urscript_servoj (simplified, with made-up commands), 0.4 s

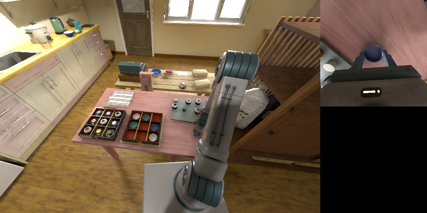R joints 22 38 -3 131 8 11 -76, 394 -149 825, 0 0 -100, -69 72 0, 56. Torso joints 560. Base. Camera 2 146 1570, 66 -4 -75, -5 -100 0
servoj([0.3774, 0.6686, -0.0451, 2.2883, 0.1403, 0.1911, -1.3182])
rq_move(126)
set_torso([0.560])
set_base([0.000, 0.000, 0.0000])

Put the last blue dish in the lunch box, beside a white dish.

servoj([0.2503, 0.4951, -0.0670, 2.3527, 0.1041, 0.2990, -1.2695])
rq_move(129)
set_base([0.000, 0.000, 0.0001])
